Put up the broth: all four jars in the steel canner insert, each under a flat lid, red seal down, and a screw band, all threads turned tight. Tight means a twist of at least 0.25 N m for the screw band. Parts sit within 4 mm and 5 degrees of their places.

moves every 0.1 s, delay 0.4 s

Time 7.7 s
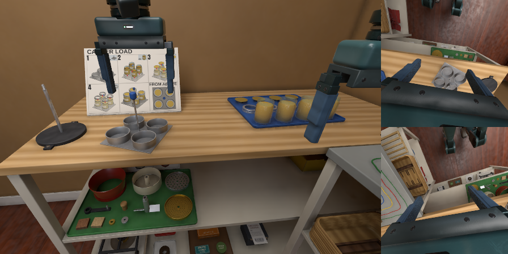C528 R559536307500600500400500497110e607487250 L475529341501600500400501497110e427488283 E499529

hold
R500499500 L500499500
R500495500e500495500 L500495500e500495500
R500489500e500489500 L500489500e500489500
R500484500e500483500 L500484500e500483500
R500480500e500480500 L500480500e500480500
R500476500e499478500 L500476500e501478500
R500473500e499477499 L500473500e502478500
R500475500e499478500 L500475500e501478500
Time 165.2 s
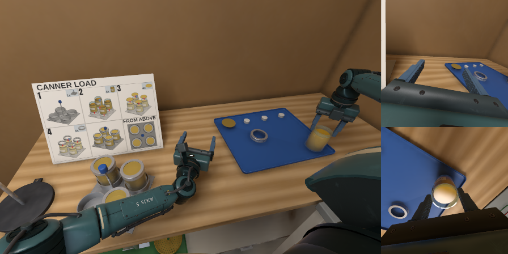C540 R626615382500600500585500447061e609546310 L507609368524501597597500476094e436585272 E473540

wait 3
R499481501500499500500
R496464502500497500500
R483458500501493500500
R466464496500488500500
R455473493500485500500
R448482493500484501500
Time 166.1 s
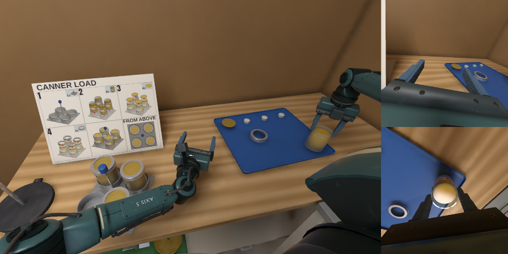C540 R626611382500600500585500448061e609545309 L507609368524501597597500476094e436585272 E473540

R445487492500482501500
R444488492499481501500
R444489492499480501500
R443489492500479501500
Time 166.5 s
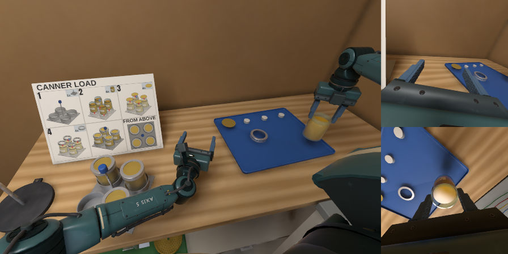C540 R612597380501600500593499464061e613542304 L507609368524501597597500476094e436585272 E473540

R444489491500478501500
R444489491500478501500
R444489492499478501500
R444489492499477501500e485502521
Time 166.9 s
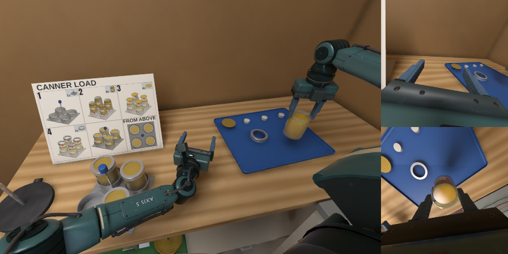C540 R588593376500600500600500492061e612542305 L507609368524501597597500476094e436585272 E473540

R445489492500477500500e482501521
R445489491500478500500e480501522
R445489491500479501500e476500524
R445489492500480501500
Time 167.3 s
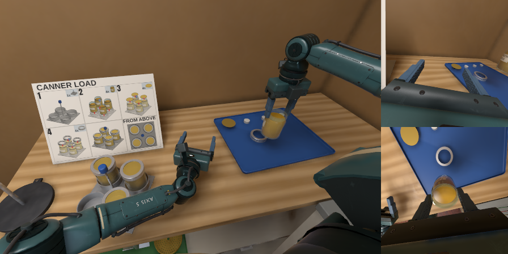C540 R565588372500600500597500524061e607543312 L507609368524501597597500476094e436585272 E473540

R445489492500480500500
R444489491500481500500
R445489491500482501500
R445491491500483501500
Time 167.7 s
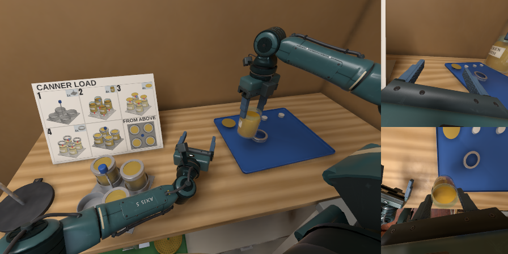C540 R542584368500600500584500554061e597543322 L507609368524501597597500476094e436585272 E473540

R449499492500485500500
R455510493500487500500
R473526495
R491537498500497501500e498511500
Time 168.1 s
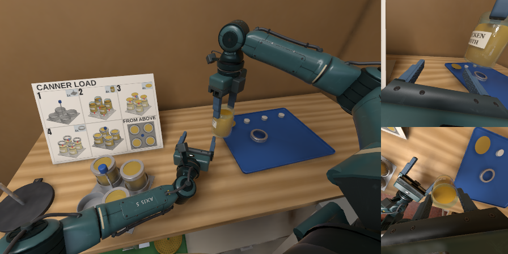C540 R519579364500600501566500575061e582544332 L507609368524501597597500476094e437585272 E473540

R501537499
R502528500500500500500
R500519500
R500513500
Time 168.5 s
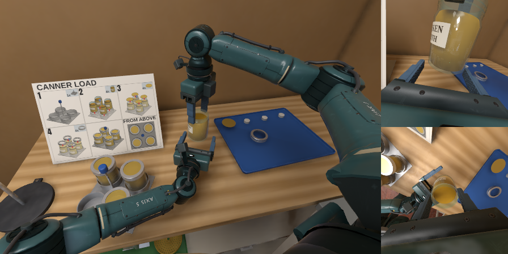C540 R503586361500600501554499584061e573547335 L508609368524501597597500476094e437585272 E473540

R501506500
R501501499
hold
hold
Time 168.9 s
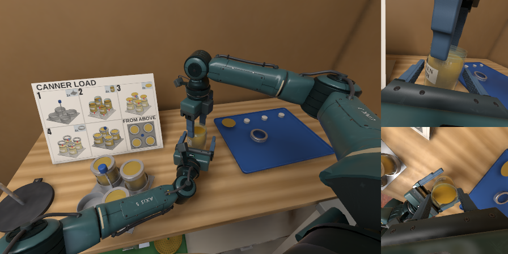C540 R503598362500600500554500584061e574551334 L507609368524501597597500476094e436585272 E473540

L500500500500500500460
L500500500500500500460
L500500500500500500460
L500500499500500500460
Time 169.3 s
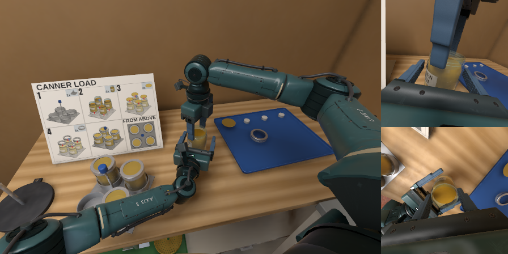C540 R503599361500600500554500584061e574551334 L507609368524501597597500476094e436585272 E473540

L500500499500500500460
L501499499500500500490
L501499499500500500490
L501499499500500500490
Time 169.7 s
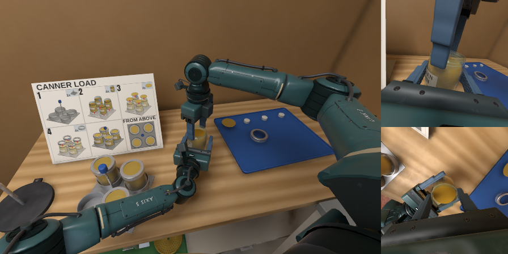C540 R504599361500600500554500584061e574551334 L507609368524501597597500476067e436585272 E473540

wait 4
R499500501500500500517
hold
L501499500
hold
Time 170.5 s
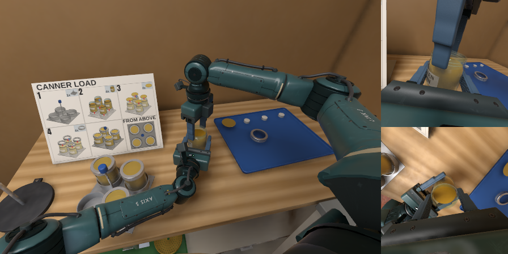C540 R504599361500600500554500584061e574551334 L507609368524501597597500476066e436585272 E473540

hold
hold
hold
hold
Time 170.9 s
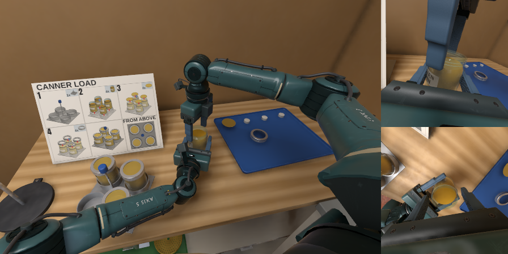C540 R503599362500600500554500584078e574551334 L507609368524501597597500476066e437585272 E473540

hold
hold
R501501499
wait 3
R500483501
R501468504500501501500
R506466511501505502500
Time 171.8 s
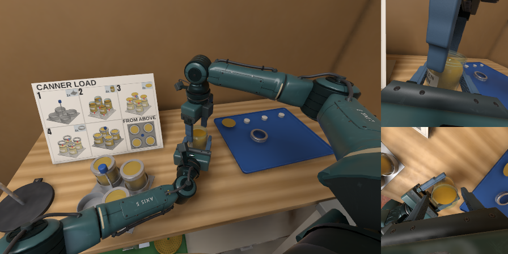C540 R504599361500600500554500584078e574551334 L507609368524501597597500476066e436585272 E473540

R514476518502510502500
R523494527503514502500
R528510533503515503500
R530520536504517504500
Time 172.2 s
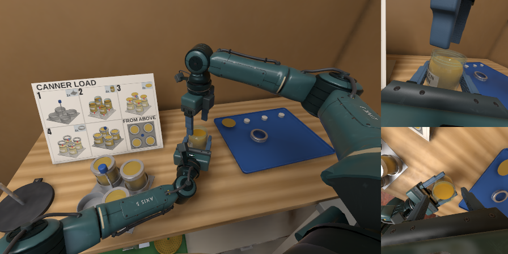C540 R505589364499600500556500583078e574548335 L507609368524501597597500476066e437585272 E473540

R530522536504518503500
R530523535505519503500
R529523535505519503500e509503495
R530523535506519502500
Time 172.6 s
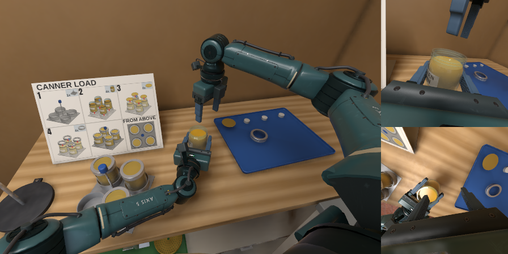C540 R515591377495600505573500568078e580548332 L507609368524501597597500476066e436585272 E473540

R530522536506519502500
R530523535506518502500
R529525534505517501500
R527528531505515501500
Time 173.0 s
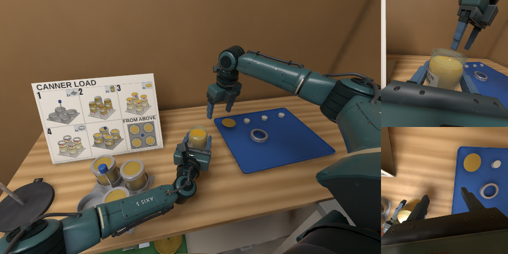C540 R527601392493599513589500546078e584550330 L507609368524501597597500476066e436585272 E473540

R523529527505513500500
R517527519503509500500
R509523511502505500500
R503514505
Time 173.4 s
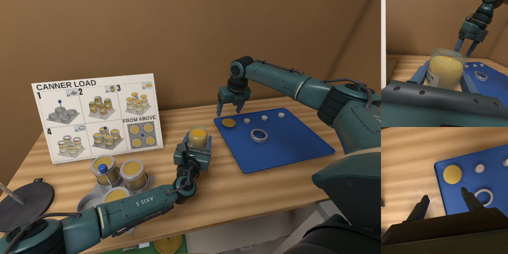C540 R539612407495597522598501522078e582554330 L507609368524501597597500476066e436585272 E473540

hold
hold
R500500499
hold
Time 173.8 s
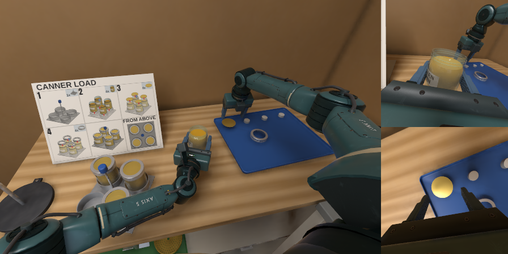C540 R544621413496597525599500513078e578558331 L507609368524501597597500476066e436585272 E473540

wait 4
R496508504
R493517507
R493520507
R497517505
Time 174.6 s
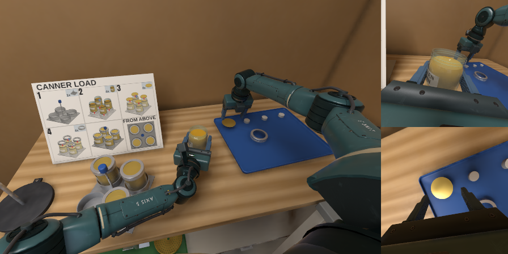C540 R544621413496597525599500513078e578558331 L507609368524501597597500476066e437585272 E473540

R499513503500500500500
R500510502
R500505502
hold
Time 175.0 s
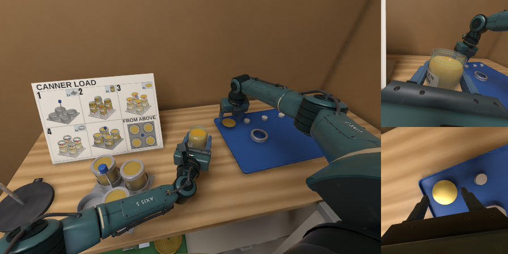C540 R542628416496597525599500513078e571561333 L507609368524501597597500476066e437585272 E473540

hold
hold
hold
R500500499500500499482
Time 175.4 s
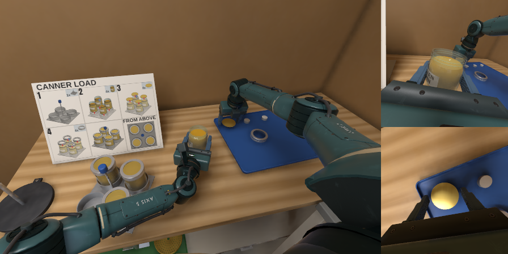C540 R542631417496597525599500513078e569563333 L507609368524501597597500476066e436585272 E473540

hold
hold
hold
hold
R500500500500500501494
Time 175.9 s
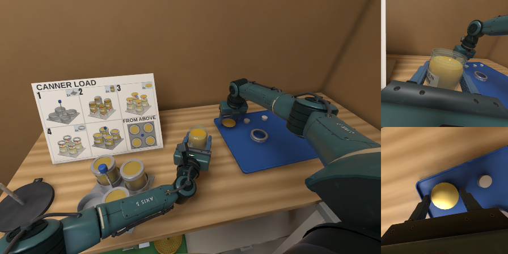C540 R542631416497597525599500513064e569563333 L507609368524501597597500476066e437585272 E473540

hold
hold
hold
R500483501500498499500
R499467501500496499500
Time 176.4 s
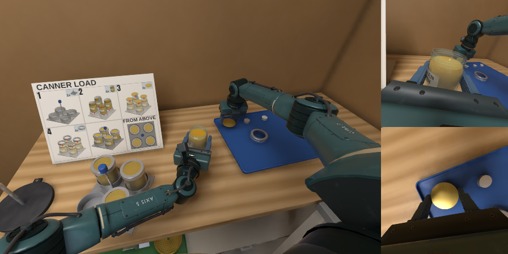C540 R542631416496597525599500513064e569563333 L507609368524501597597500476066e437585272 E473540

R497459489500493500500e525481496
R496463473499489500500e538481489
R496468462499486500500
R494473457499484501500
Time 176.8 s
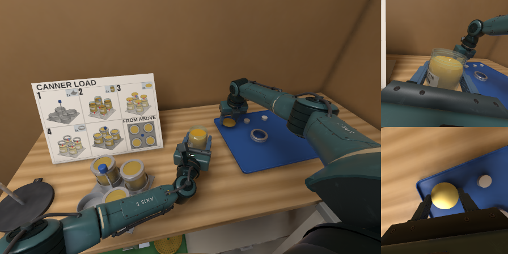C540 R542627417497597525599500515064e571560333 L507609368524501597597500476066e437585272 E473540

R492475455499483501500
R490477454499482501500
R485478455499482501500
R480477457499481500500
